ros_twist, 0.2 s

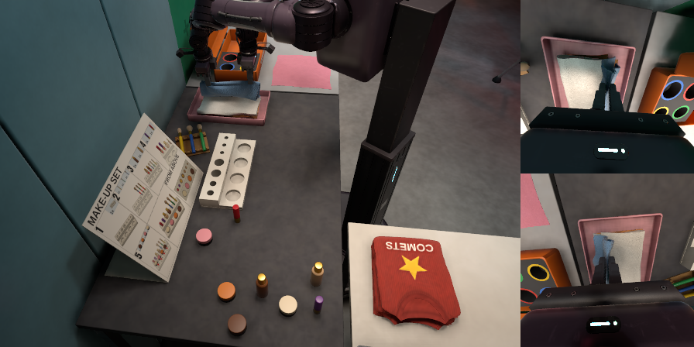R 487 34 126, 0 0 -100, -57 82 0, 5. L 628 137 113, 9 -12 -99, 57 -81 15, 7. Base. Camera -411 930 963, 47 -48 -74, -74 -67 -3

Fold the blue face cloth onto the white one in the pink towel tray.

right_twist: {linear: {x: -0.029, y: 0.044, z: -0.039}, angular: {x: 0.00, y: 0.00, z: 0.00}}
right_gripper: {position: 0.007}
left_twist: {linear: {x: -0.025, y: 0.039, z: -0.030}, angular: {x: -0.03, y: 0.00, z: 0.00}}
left_gripper: {position: 0.008}
cmd_vel: {linear: {x: 0.000, y: 0.000}, angular: {z: 0.00}}
